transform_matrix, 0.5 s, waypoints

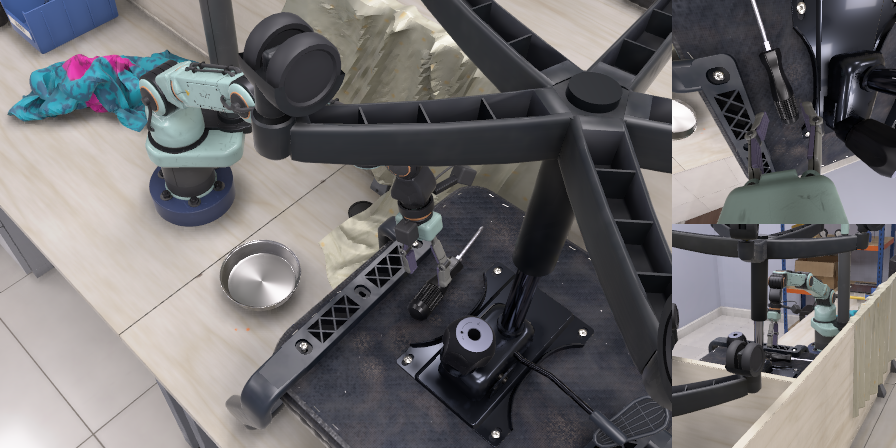R 390 418 1051, 18 20 -96, 59 76 27, 43. Camera 910 288 1828, -61 1 -79, 1 100 0
matrix: -0.786 0.590 0.182 0.390 0.617 0.761 0.201 0.418 -0.019 0.271 -0.963 1.051; gripper: 0.043

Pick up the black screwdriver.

matrix: -0.800 0.574 0.174 0.390 0.599 0.778 0.187 0.421 -0.028 0.253 -0.967 1.046
